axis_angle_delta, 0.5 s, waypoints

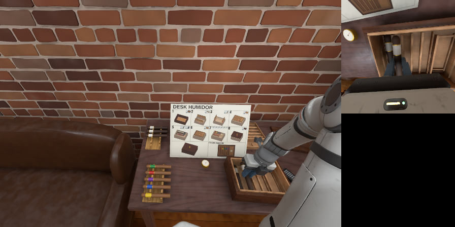R 424 -66 72, -4 13 -99, 22 -97 -14, 19. Base. Camera 5 175 707, 74 22 -64, 29 -96 0

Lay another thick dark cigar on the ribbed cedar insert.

position: 0.0 0.0 -2.5; rotation: -0.31 -0.95 -0.06 0.1; gripper: 1.3
